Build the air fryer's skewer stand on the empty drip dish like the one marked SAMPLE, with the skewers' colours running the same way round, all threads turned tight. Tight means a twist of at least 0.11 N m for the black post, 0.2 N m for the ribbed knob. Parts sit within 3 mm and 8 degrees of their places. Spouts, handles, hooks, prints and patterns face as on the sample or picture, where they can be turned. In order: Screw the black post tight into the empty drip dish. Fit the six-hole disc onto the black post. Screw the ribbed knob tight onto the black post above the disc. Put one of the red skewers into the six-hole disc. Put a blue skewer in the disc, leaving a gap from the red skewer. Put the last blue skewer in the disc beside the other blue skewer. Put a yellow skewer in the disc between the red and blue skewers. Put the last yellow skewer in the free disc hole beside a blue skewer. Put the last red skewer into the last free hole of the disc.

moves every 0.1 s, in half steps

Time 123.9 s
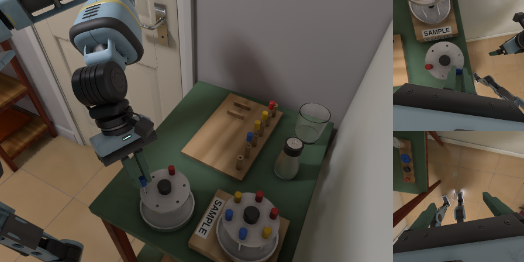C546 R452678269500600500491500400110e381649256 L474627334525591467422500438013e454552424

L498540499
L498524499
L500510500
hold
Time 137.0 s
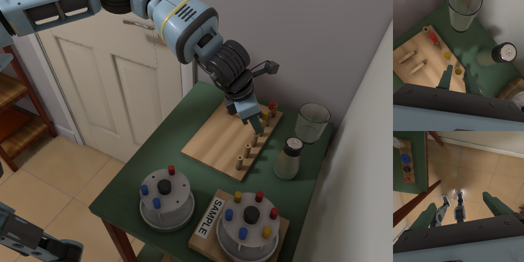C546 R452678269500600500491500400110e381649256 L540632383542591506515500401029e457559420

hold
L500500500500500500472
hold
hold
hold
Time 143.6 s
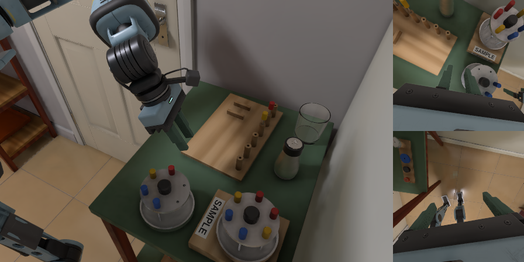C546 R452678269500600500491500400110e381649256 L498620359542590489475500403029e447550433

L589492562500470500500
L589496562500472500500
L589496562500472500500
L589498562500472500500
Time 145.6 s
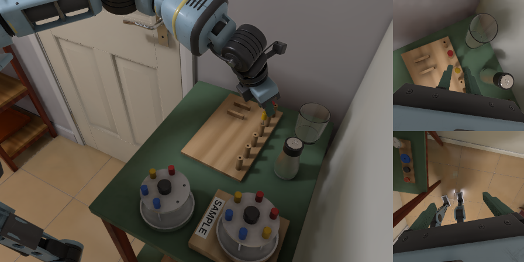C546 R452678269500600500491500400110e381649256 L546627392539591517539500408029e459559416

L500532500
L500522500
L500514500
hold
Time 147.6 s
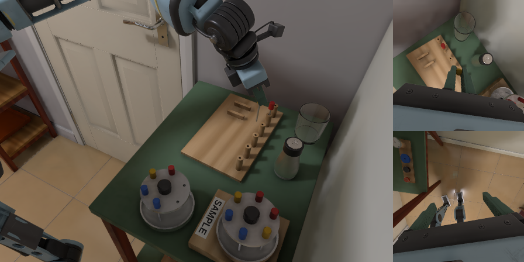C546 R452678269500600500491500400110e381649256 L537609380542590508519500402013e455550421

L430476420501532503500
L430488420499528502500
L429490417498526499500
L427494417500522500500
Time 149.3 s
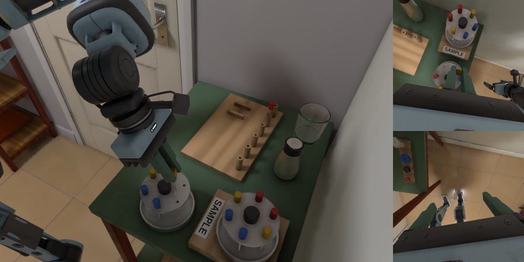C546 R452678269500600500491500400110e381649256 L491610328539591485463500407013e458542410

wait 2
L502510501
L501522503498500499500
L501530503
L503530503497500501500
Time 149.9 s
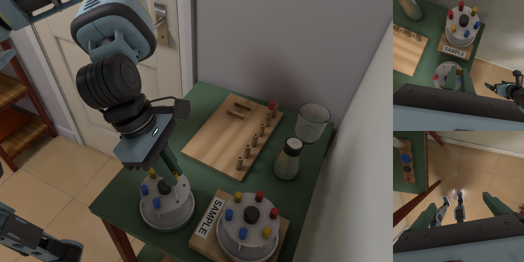C546 R452678269500600500491500400110e381649256 L491613329539591484463500407013e459544410

L502528501
L500526500
L498538499
L500550500
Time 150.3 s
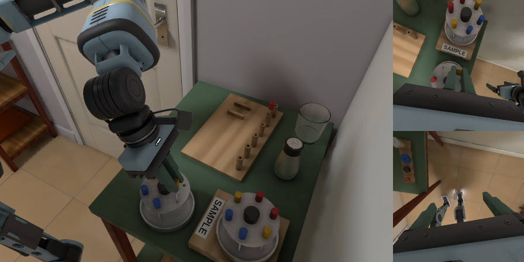C546 R452678269500600500491500400110e381649256 L492620329539591484463499407013e460549410

L500556500
L500554500e508526492
L500540500e505518493
L501524498e503512497
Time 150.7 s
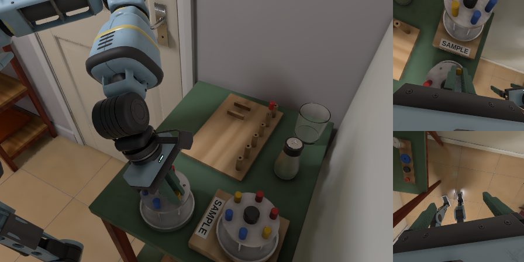C546 R452678269500600500491500400110e381649256 L492631329539591484463499407013e462554409

L500512500e502506501
hold
hold
hold
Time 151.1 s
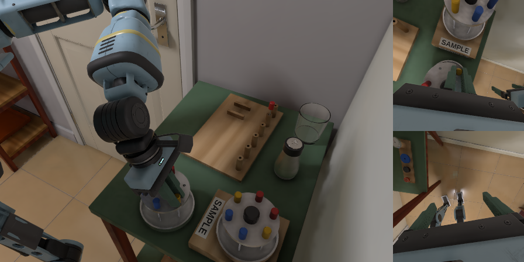C546 R452678269500600500491500400110e381649256 L492633329539591483463499407013e462555408

L501500498500500500513
hold
L500500500
hold
L500498500
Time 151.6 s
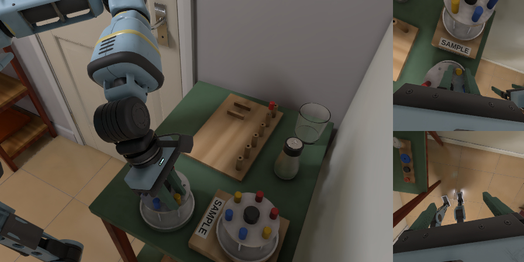C546 R452678269500600500491500400110e381649256 L492633329539591483463499407026e462555408

L500490500
L500480500
L500468500
L503460503500496500503
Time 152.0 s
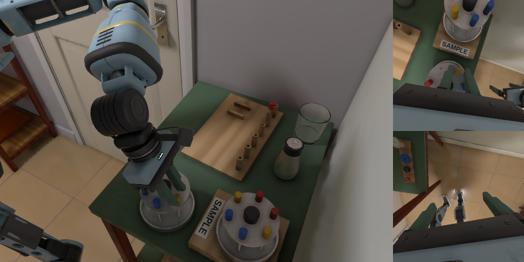C546 R452678269500600500491500400110e381649256 L492628329539591484463499407026e462553409

L514464519500486500500
L528474536500476500500
L545480554500468500500
L556482567500466500500
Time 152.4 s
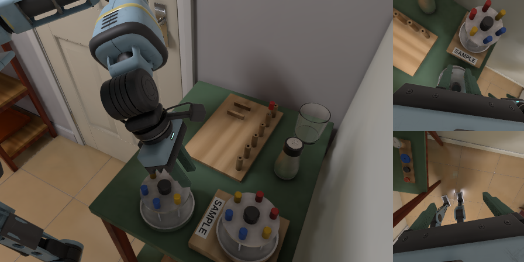C546 R452678269500600500491500400110e381649256 L499622338541591491482499402029e459550413

L565486578500466500500e485490526
L569490584502468501500e485492526
L570492582503472499500
L567496583500472500500
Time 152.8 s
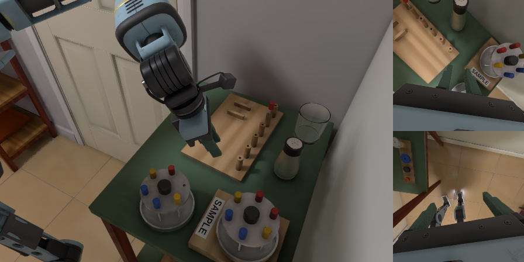C546 R452678269500600500491500400110e381649256 L514620356542591501505499400029e456549419

L567496583500474500500
L567496583500476500500
L568498581503476499500
L568498581503476499500
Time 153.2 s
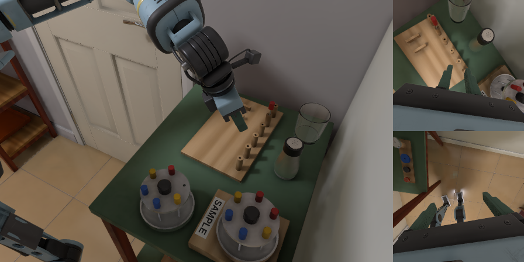C546 R452678269500600500491500400110e381649256 L529619374541591510524500403029e455552422

L568500581500474500500
L568500581500472500500
L567504583501470498500e513508479
L565504578501468498500
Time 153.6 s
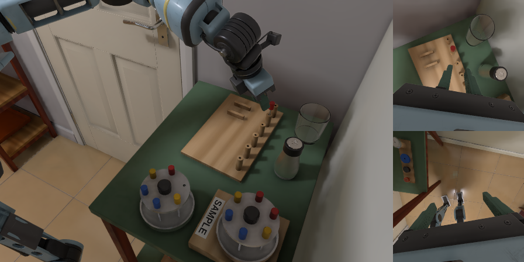C546 R452678269500600500491500400110e381649256 L543619392538591518544499410029e457554420

L554506567500468500500
L541510552502472501500
L525512533503480499500
L514514517501486498500
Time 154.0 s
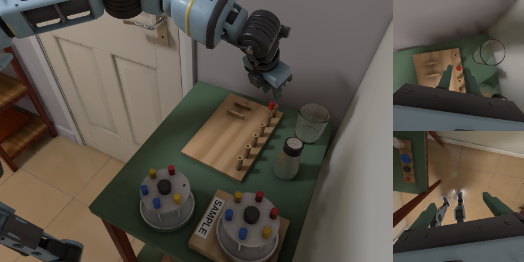C546 R452678269500600500491500400110e381649256 L551621402533591525560500420029e461558412

L506508507
hold
hold
hold
L503506499
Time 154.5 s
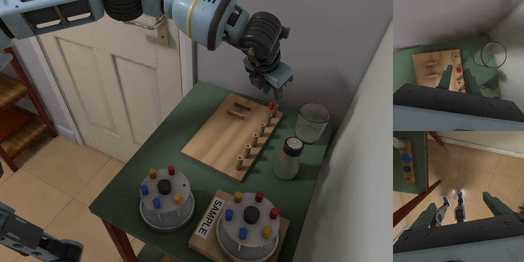C546 R452678269500600500491500400110e381649256 L552622403533591526562500421029e461559411

L503514497
L504526495500498500500
L505534498
L503536499
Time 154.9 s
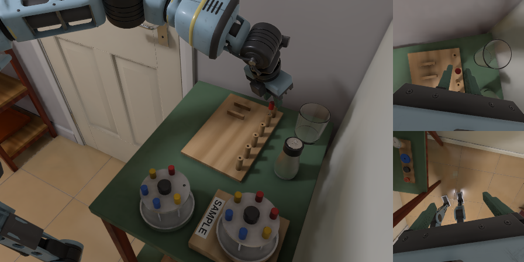C546 R452678269500600500491500400110e381649256 L553628402533591526562500422029e462562409

L500528500
L498520499
L500514500
hold
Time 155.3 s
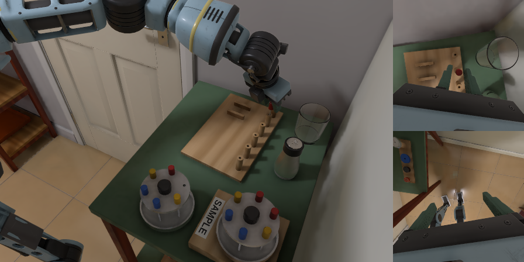C546 R452678269500600500491500400110e381649256 L553632402533591526562500422029e463565408

hold
L500500500500500500471
hold
hold
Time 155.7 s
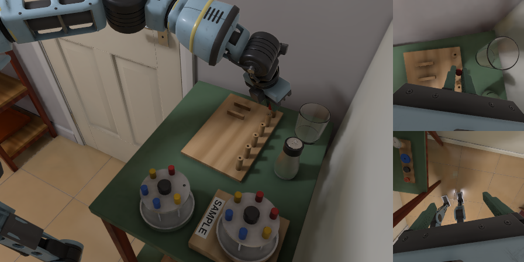C546 R452678269500600500491500400110e381649256 L553632402533591526562500422013e463565408

hold
hold
hold
L500490500
L500478500
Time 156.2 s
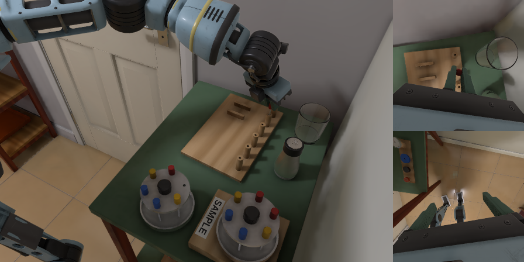C546 R452678269500600500491500400110e381649256 L553631402533591526562500422012e463565408

L500460500
L499448497
L497446497500506500500
L492454492500512500500
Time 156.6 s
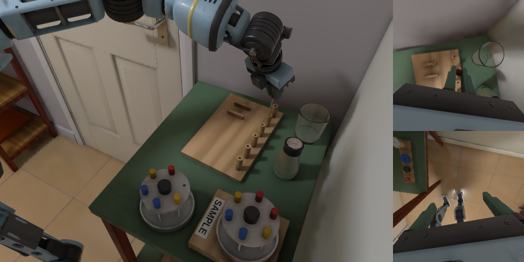C546 R452678269500600500491500400110e381649256 L552621402534591525560500420012e462559410

L480464476500520500500
L465470459500528500500
L452474445500534500500
L441478434501536498500
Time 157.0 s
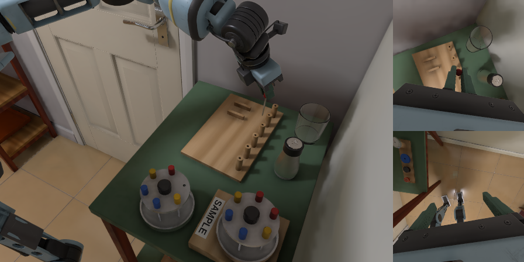C546 R452678269500600500491500400110e381649256 L544614392539590517541500409013e457554418

L433480428500534500500e479472530
L430482425500532500500
L429486422500530500500
L429488422500528500500
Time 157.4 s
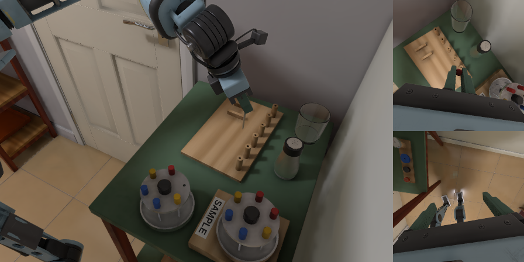C546 R452678269500600500491500400110e381649256 L528611375543590508518500402013e453548424

L428488424500526500500
L429488422500526500500
L429490422500528500500e499480493
L427490421500530500500
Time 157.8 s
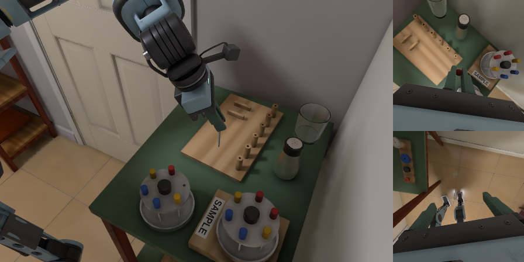C546 R452678269500600500491500400110e381649256 L512608358545589499497500400013e452545424

L429494422500532500500
L430500425499534502500
L440502436498534499500
L452504449498530499500
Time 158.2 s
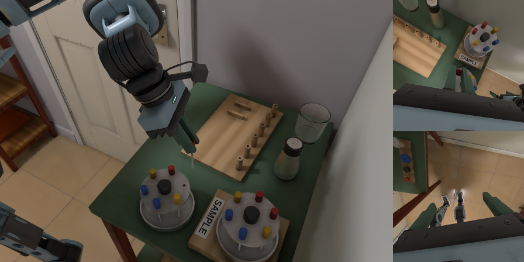C546 R452678269500600500491500400110e381648256 L498608343544589488473500404013e453544421

L469510465500524500500
L484512480500516500500
L494508493
L498502499500502500500
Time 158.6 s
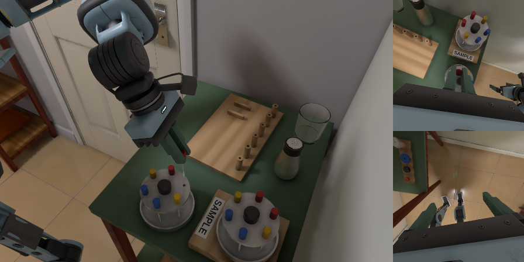C546 R452678269500600500491500400110e381648256 L495610339542589484463500407013e454545420

hold
hold
L500510500
L499520502
L499528502e503506497
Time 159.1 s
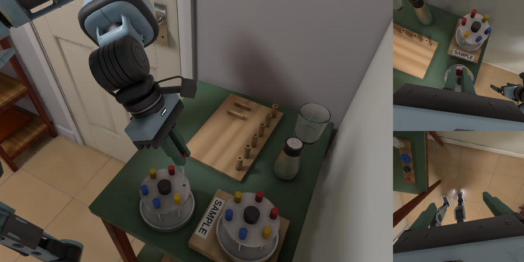C546 R452678269500600500491500400110e381648256 L495612339542589484463500407013e455546420

L499530502
L498528499
L500528500
L500536500
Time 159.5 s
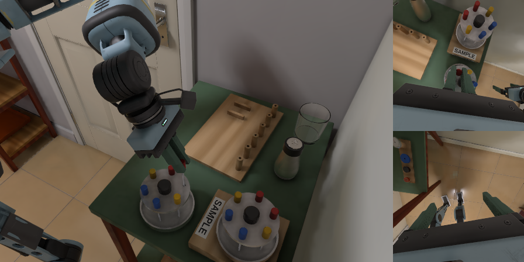C546 R452678269500600500491500400110e381648256 L495618339542589484463500407013e456548419

L500550500
L500556500
L500554500
L500540500
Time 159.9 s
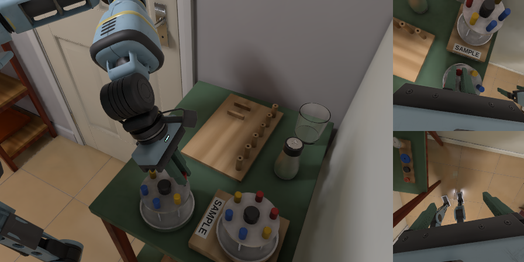C546 R452678269500600500491500400110e381648256 L495629339542589484463500407013e457555418

L498524499
L500510500
hold
hold
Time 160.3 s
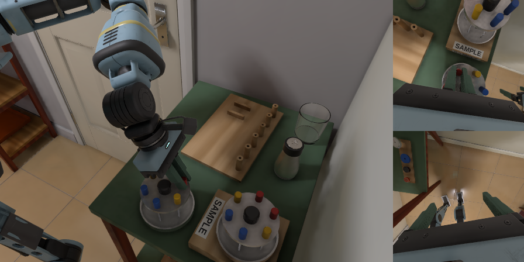C546 R452678269500600500491500400110e381648256 L495633339542589484463500407013e458557418

hold
L499500502500500500513
hold
hold
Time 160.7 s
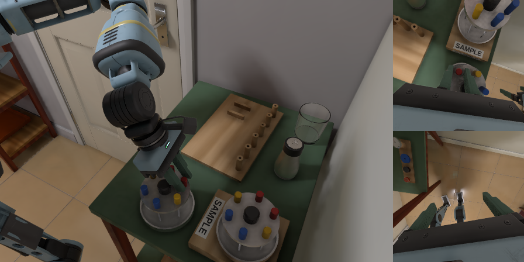C546 R452678269500600500491500400110e381648256 L495633339542589484463500407026e458557418

hold
L501494498
L501486498
L498468499
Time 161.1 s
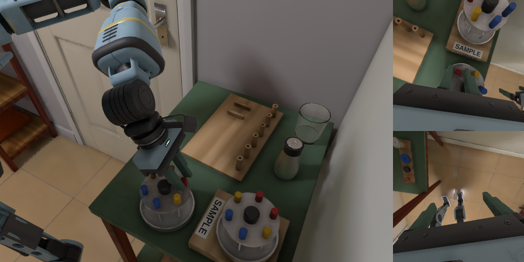C546 R452678269500600500491500400110e381648256 L495631339542589484463500407026e458556418

L498446499e492462503
L486432492
L467432480
L449436465
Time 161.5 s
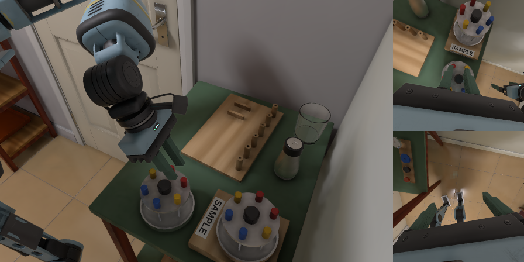C546 R452678269500600500491500400110e381648256 L490616336542589483463500407026e456548418

L436440456
L436448457
L442456462
L455466472e501466472
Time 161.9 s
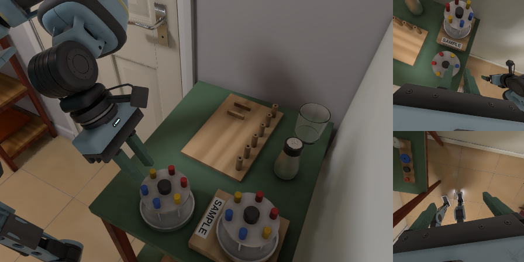C546 R452678269500600500491500400110e381648256 L477606327542589484463500407026e457540411

L471478481
L485490489
hold
hold
hold
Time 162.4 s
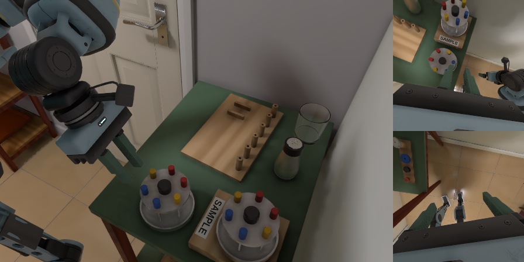C546 R452678269500600500491500400110e381649256 L474603325542589484463500407026e457536408

L507506505501500503514
L512516512506500507500
L521532522512502512500
L529546530518508519500
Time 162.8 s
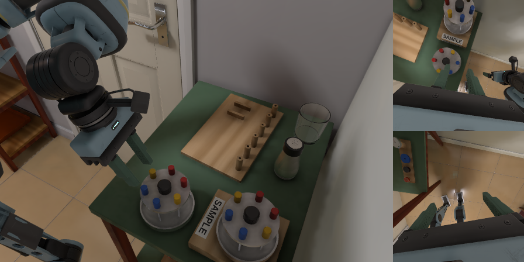C546 R452678269500600500491500400110e381649256 L477608329536593489462504408040e458538409

L533558536523524527500
L531562535525538534500
L524558530521544537500
L516548520514544534500
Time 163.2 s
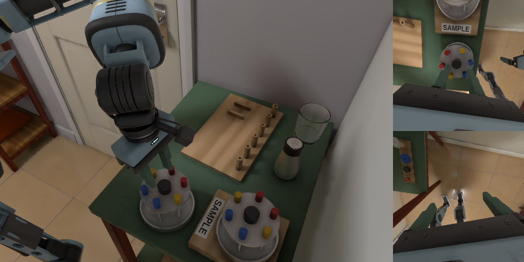C546 R452678269500600500491500400110e381649256 L483621336509600499437505423040e460546408

L508534512507534525500
L502522505503520514500
L499510502
hold
